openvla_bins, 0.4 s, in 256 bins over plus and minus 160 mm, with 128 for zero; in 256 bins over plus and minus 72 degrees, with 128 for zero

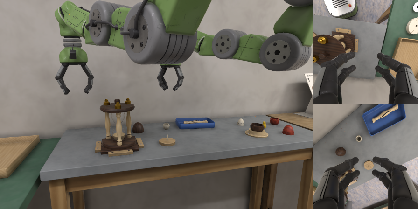R 64 -81 949, 0 98 19, 95 6 -31, 32, tips 19 -24 146, 18 24 146, -18 24 146, -18 -23 146. L -293 -55 752, 1 98 20, -95 7 -32, 52, tips 18 34 147, 18 -34 147, -18 -33 147, -18 33 147. Base. Camera 334, -1 -98 -20

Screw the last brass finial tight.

128 128 128 128 128 128 65 128 128 128 128 128 128 128 128 128 128 128 128 106 132 98 128 120 126 108 128 128 128 128 128 128 128 128 128 128 128 128 128 128 128
